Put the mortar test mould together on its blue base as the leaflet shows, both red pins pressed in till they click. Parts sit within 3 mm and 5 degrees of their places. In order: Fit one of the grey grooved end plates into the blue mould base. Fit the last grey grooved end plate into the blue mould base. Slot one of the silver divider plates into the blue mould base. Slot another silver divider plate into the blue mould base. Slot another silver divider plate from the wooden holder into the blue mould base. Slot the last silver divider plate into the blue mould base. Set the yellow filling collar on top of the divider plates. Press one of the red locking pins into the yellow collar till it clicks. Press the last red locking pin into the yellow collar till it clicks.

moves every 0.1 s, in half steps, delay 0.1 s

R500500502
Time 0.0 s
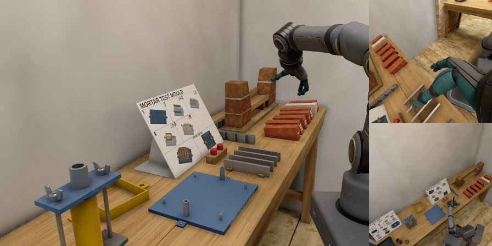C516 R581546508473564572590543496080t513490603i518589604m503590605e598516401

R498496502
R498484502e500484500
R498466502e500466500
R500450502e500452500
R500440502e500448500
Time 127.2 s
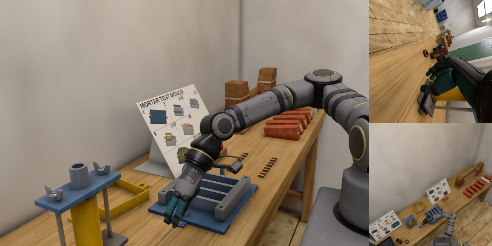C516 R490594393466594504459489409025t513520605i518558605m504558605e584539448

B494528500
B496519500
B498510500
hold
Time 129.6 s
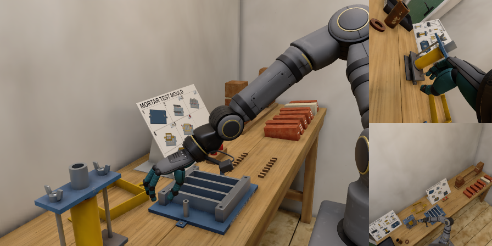C516 R481587408473596509406476476025t513520605i518558605m504558605e583504415

R464502572490544498500
R462502572492544498500
R460504573492544498500
R458506575493544496500
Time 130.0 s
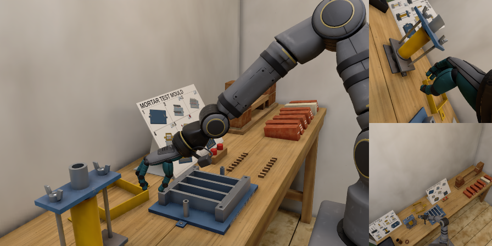C516 R475588421477597509403476503025t513520605i518558605m504558605e572499407

R454510574491544494500
R452514574491544494500
R449520575491544492500
R449526575491544492500
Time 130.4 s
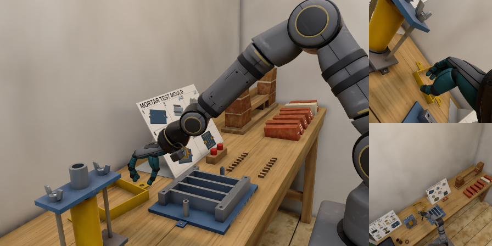C516 R467590435482598508407480531025t513520605i518558605m504558605e559500402

R445536574492542490500
R444546572492542490500
R445566566494538491500
R454582554496532491500
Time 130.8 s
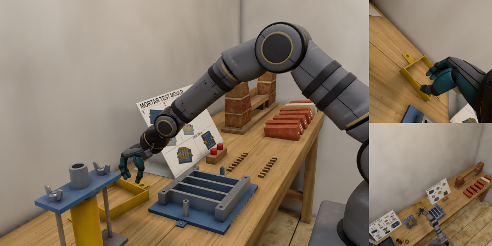C516 R457596448489599506418488556025t513520605i518558605m504558605e544509399

R470580535499522494500
R486566517
R496542507500504498500
hold
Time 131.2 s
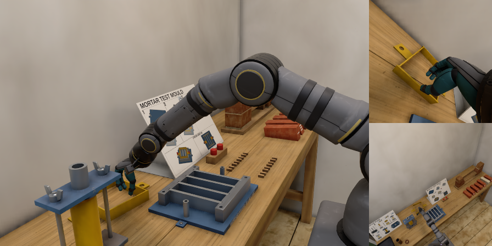C516 R452609454493600506425491566025t513520605i518558605m504558605e532523399

hold
hold
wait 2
R502516500t500501500
R502532500
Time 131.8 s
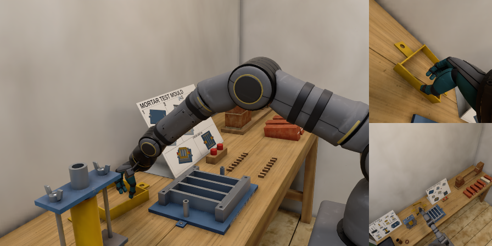C516 R452610454494600505425492566025t513520605i518558605m504558605e531524399

R500544500
R500546500
R500542500
R502534500
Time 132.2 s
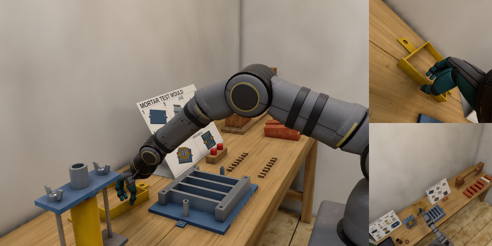C516 R452617454494600505425492566024t513521605i518558605m504558605e530529399

R502520500
R500508500
hold
hold
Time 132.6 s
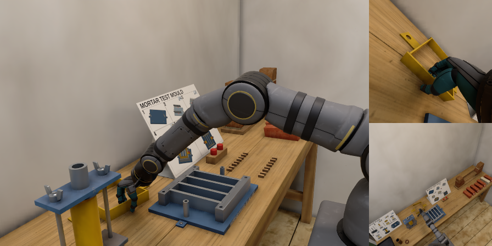C516 R452621454494600505425492566024t513521605i518558605m504558605e529532399

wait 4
R502498502
hold
hold
R500498500
hold
Rt500506500i500494500m500493500
Rt503523496i499484496m500483493
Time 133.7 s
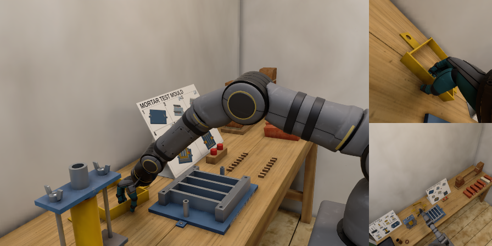C516 R452621454494600505425492566024t513521605i518558605m504558605e529532399

Rt505531487i499482493m500483491
Rt506533481i499482492m501484490
Rt506531478i499483491m501485489
Rt506530477i498484490
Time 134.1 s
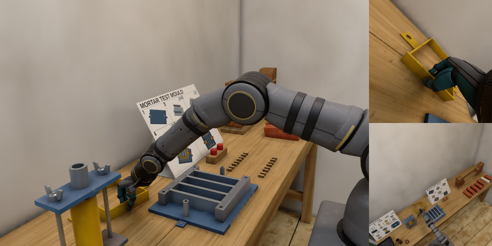C516 R452622454494600505425492566000t515535602i518546602m502546600e529532399

Rt505530477
Ri498484490
hold
Ri496484491
hold
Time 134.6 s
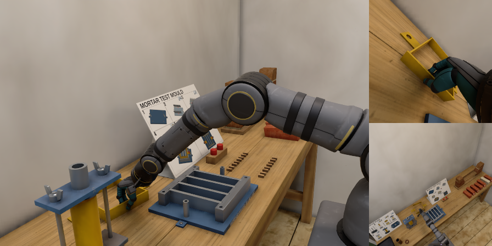C516 R452622454494600505425492566000t516536601i519546602m504546600e529532400

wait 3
R502494500
hold
R502494500
hold
hold
R502490498507502508500
R504484499512502513500
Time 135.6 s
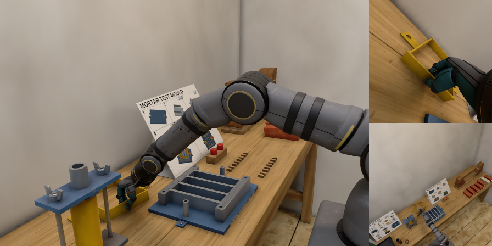C516 R452621454494600505425492566000t516536601i520546602m504546600e529531400

R505476497520500523500
R507468497523500527500
R505454497525500528500e478490422
R504442499521502525500e486486430
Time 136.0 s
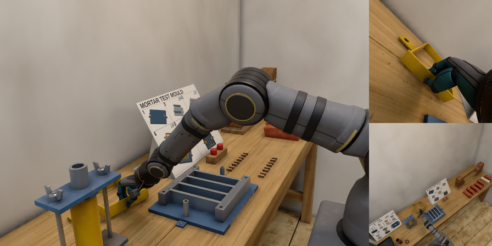C516 R452618454482597515427477564000t516536600i520546602m504547600e526529392

R504422499517502518500e501468447
R504404499512502513500e514452464
R504406501510500510500e518452473
R502424498508500510500
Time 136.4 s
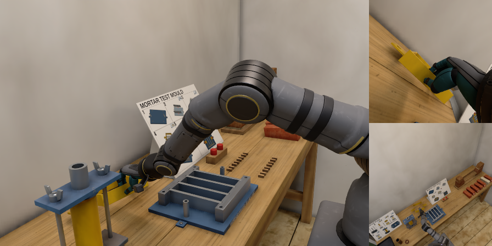C516 R452607454472593525431462561000t516536600i520549603m504549603e526524382

R504454501506500509500
hold
hold
R500492500503500503500t505530478
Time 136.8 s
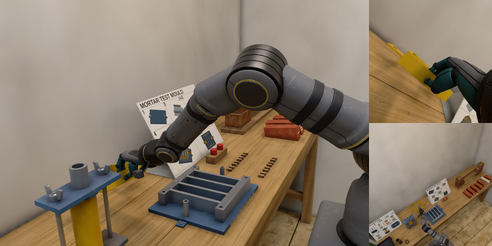C516 R452597454469591527432458560000t515536600i520548603m504549603e528519380

R502492502
R502492500505500505500
hold
hold
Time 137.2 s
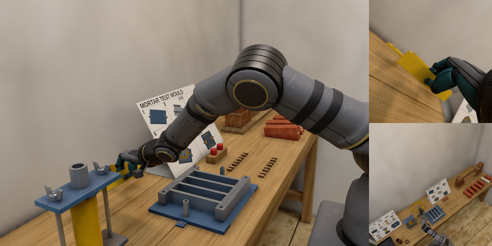C516 R452597454469591528432458560000t515536600i520549603m504549603e528519380

hold
hold
hold
R502494500505500505500
hold
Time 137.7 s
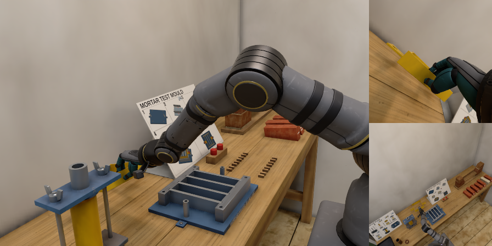C516 R452597454468591528432458560000t515536600i520549603m504549603e528519379

hold
R502494500503500505500
hold
hold
R524486501505498507500
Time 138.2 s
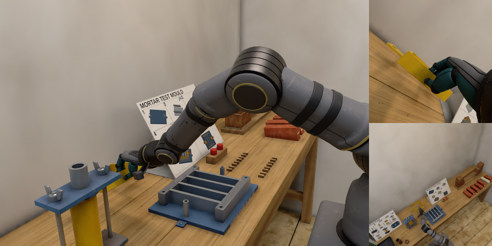C516 R452598454468590529432457560000t515536600i520549603m504549603e527520379

R551482501506496509500
R587480502509496514500
R612484503509496514500
R628490503511494515500
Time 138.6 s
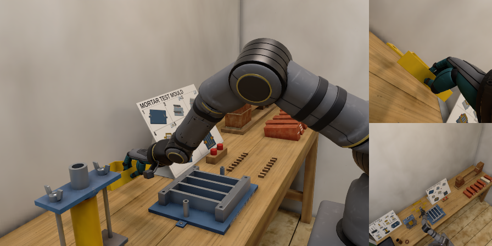C516 R459596454464589530433453558000t515536600i520549603m504549603e530516379

R632494504511494515500
R634496504511494517500
R634496504509494516500
R634498504509494516500
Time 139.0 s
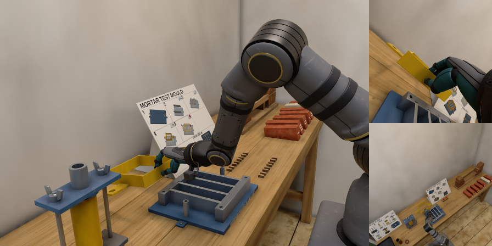C516 R482595455457584533434446552000t515536600i520549603m504549603e535509381

R634500504509494516500
R635504502509494516500e499518551
R634508504509494516500e493534562
R628518503509494516500
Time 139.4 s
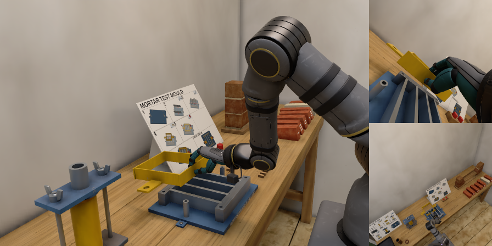C516 R505596455450579535437439548000t515536600i520549603m504549603e538509388

R616526502509496516500
R585534502508496512500
R553534501506498509500
R525524499
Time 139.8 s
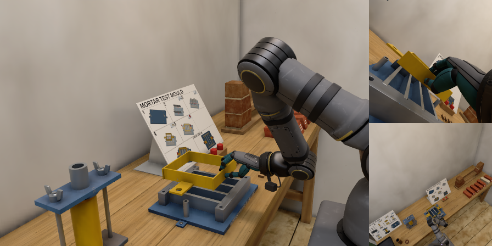C516 R526600456444574536439433543000t515536600i520549603m504549603e536518401

R511510498
hold
hold
hold
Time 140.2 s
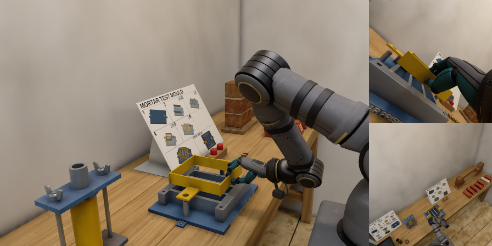C516 R529604456443573537440432542000t515536600i520549603m504549603e536523405

hold
R500502500499498504500
R500510502
R502514502500498502500
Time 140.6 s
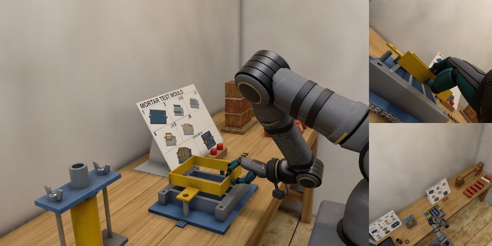C516 R529604456443574536440432543000t515536600i520549603m504549603e536523405

R502512500
R502506498
hold
hold
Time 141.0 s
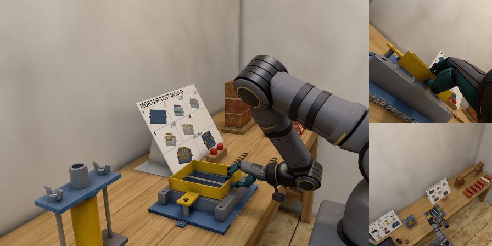C516 R528608456443575535439434543000t515536600i520549603m504549603e536526407

hold
R500498498503502507500
R500500498505502507500
R502500498
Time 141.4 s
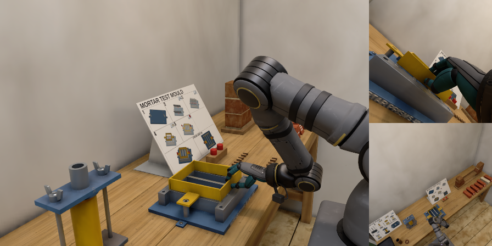C516 R528608456443574535439433543000t515536600i520549603m504549603e536526407

hold
hold
hold
R498498500495500493500t502517491i498490496m500490494
R498496502491500486500t501500500i500499500m500499500
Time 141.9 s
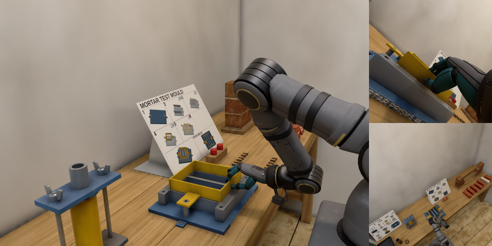C516 R529609456443574536440433543000t515536600i520549603m504549603e536527407

R498494502487500477500t500499500i500501500m500501500
R498494502482500472500t500498500i500502500m500502500e495460454
R496496501478500467500i500503500m500503500
R496494501478500467500t500497500i500503500m500503500
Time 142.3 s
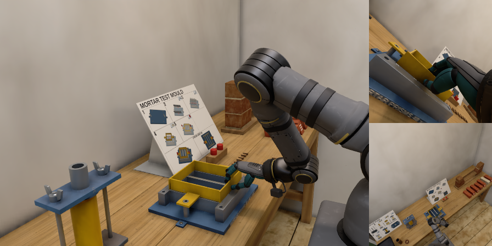C516 R528608456453583529432445548004t515534601i520550603m505550603e535521402

R498482502483500472500t499492502i500505501m500504501
R499468504488500479500t499492502i500502501
R500448502495500487500t499493502i499502501m499502501
R491434502499498494500t499495502i498502501m499502501
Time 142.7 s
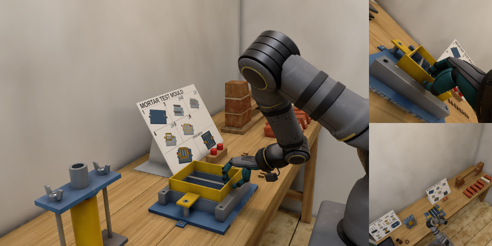C516 R528606456468593519424463553014t514528602i520554604m505554604e536513393

R463434509509490494500t499496502i498503501m499502501e523458452
R429444516516482491500m500502501e506478454
R399462522515474485500e489498465
R382476526510470482500t500499500m500501500e481512482
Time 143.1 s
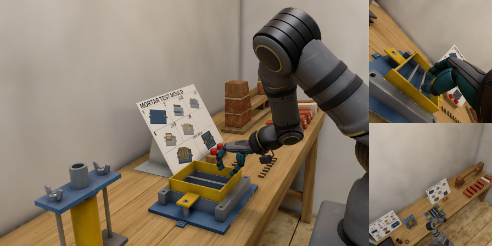C516 R523595457472594521419465547021t513522604i518556605m504556605e540505385

R375488529503468478500t500499500e472528496
R375494529497468477500i500501500e469538510
R384498528491468476500e466546524
R392500528487470475500e468554536
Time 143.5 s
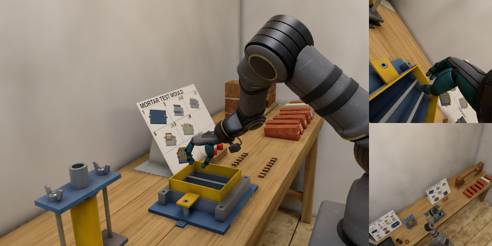C516 R501592462481596519408476529023t513521604i518557605m504557605e536509383

R407502525483474476500e472560547
R424506521480478479500e479562553
R448510513481484484500
R467512509486488489500
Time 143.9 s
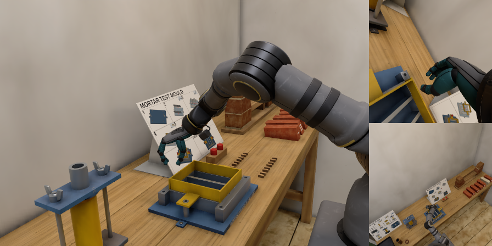C516 R484592466494600507401493514024t513521604i518558605m504557605e531519391

R483508504491494494500
hold
R500500500
hold
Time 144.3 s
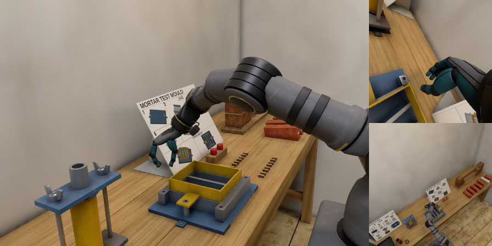C516 R480594467499600500400499509024t513521604i518558605m504557605e530525396

hold
hold
B500494500
B500484500
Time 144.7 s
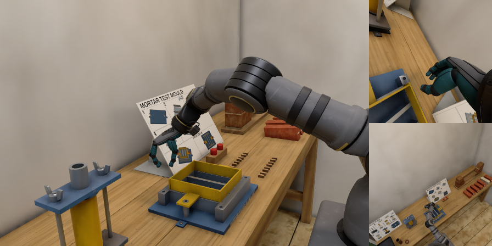C516 R480594467499600500400499509024t513521604i518558605m504557605e530525396

B500473500
B500462500
B500453500
B499445500
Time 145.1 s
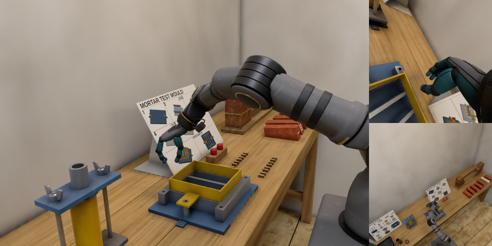C516 R485594476499600500400499510024t513521604i518558605m504557605e535525405

B499439500
B499435499
B500434499
B500434500
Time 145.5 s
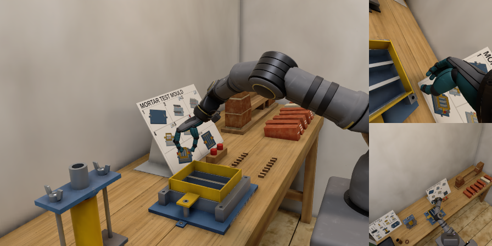C516 R498594498499600500400499510024t513521604i518558605m504557605e548525427

B500436500
B499440500
B499446500
B500454500
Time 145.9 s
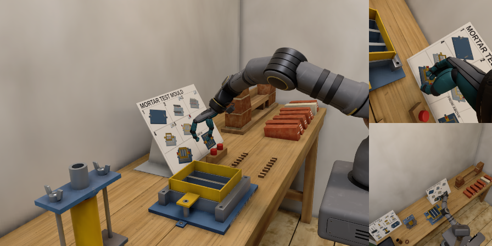C516 R513594522499600500400499510024t513521604i518558605m504557605e562525451

B500463500
B500474500
B500486500
hold
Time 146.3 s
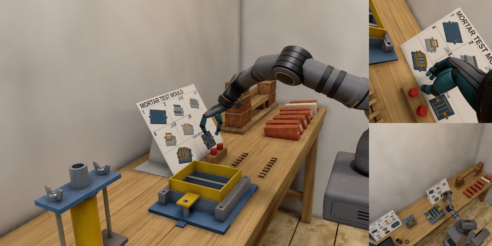C516 R521594537498600500400498510024t513521604i518558605m504557605e571525465

hold
hold
hold
hold
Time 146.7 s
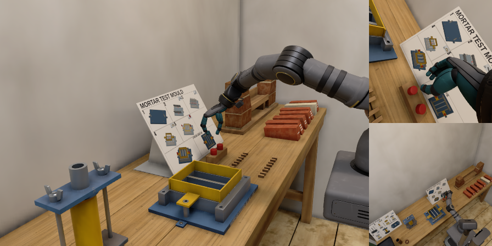C516 R521594537499600500400499510024t513521604i518558605m504557605e571525466

hold
R505510507
R508524512
R508544512
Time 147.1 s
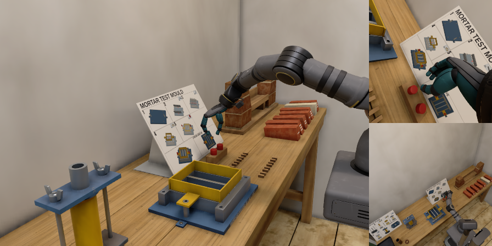C516 R522595538499600500400499510024t513521604i518558605m504557605e571525466

R505558507
R503554503
R502542500
R502524500
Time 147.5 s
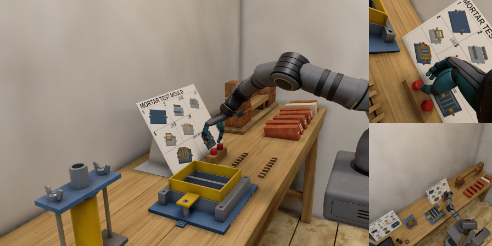C516 R523604539499600500400499510024t513521604i518558605m504557605e571530469

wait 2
R500498500
hold
R500500500t500496500i500503500m500504500
R500508500t500492500i500507500m500508500
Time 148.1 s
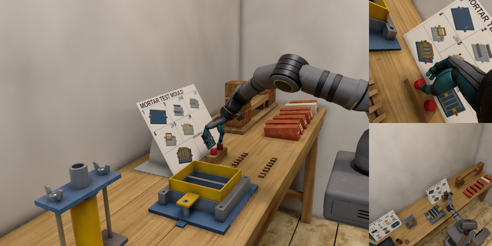C516 R523606539499600500400499510024t513521604i518558605m504557605e571531470

R500516500
R500520500
R502524500
R502530500
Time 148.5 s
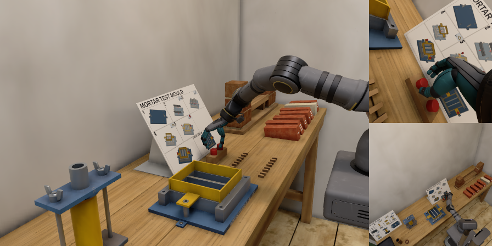C516 R523609539499600500400499510038t513514604i518564605m504565605e570532470

R500532502
R500524502
R500512500
hold
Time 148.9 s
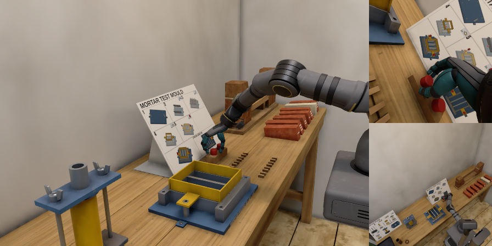C516 R523614539499600500400499510039t513513604i518565605m504565605e570535471

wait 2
Rt501505500i500494500m500494500
Rt500509501i501495501m499495501
Rt501516498i501489498m500489497
Rt503521494i501489498m500490497
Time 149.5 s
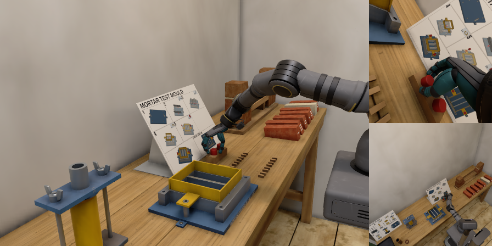C516 R523614539499600500400499510032t513517604i518561605m504561605e570535471

Rt503521493i500489497m501490496
Rt503520492i499489497m501490496
Rt501520491
Rt500520491
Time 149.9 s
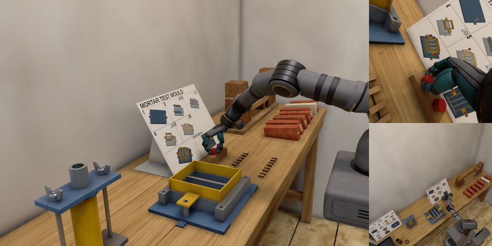C516 R523614539499600500400499510017t515526603i520556605m504557604e570535471

hold
hold
R500486500
R500472500
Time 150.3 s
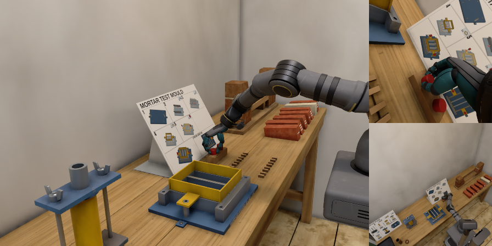C516 R523614539499600500400499510017t515527603i520556605m504557604e570535471

R500460500
R500458500
R500460502
R502468500
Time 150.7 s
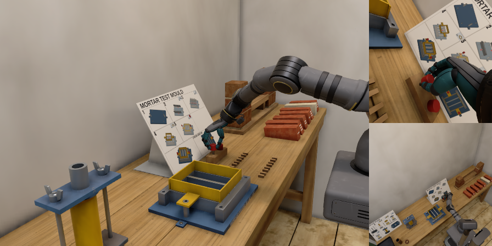C516 R523608539498600500400498510017t515527603i520556605m504557604e570532470

R502480500
hold
hold
hold
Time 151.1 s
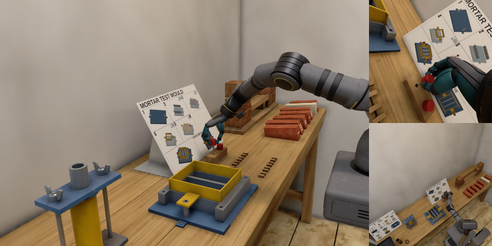C516 R523604539499600500400499510017t515527602i520556605m504557604e571530469

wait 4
R501484494505500505500
R502470482508500512500
R504462462514500519500
R508468442519500525500e507436436
R511478419519500525500
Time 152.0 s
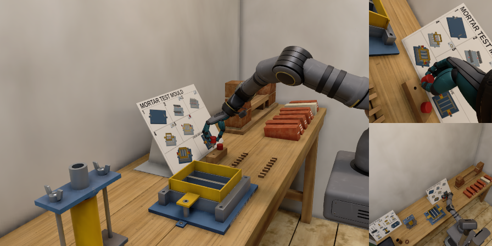C516 R523600536492600505401492509017t515527602i520556605m504557604e571524465

R513486401516500520500
R512492388508500512500
R510496384
R510498386493500496500e532454435
